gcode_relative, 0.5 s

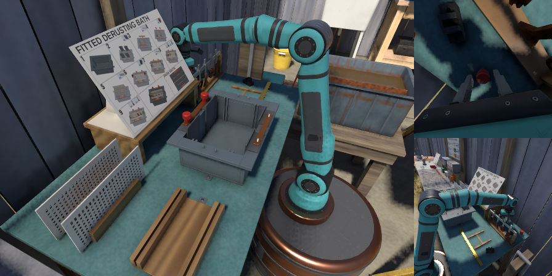R 774 -27 32, -1 0 -100, -92 39 0, 45. Base. Camera 84 910 639, 39 -65 -65, -86 -52 0

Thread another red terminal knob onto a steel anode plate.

G91 G1 X0.1 Y0.3 Z-0.9 A0.3 B-0.6 C0.0 S5.3
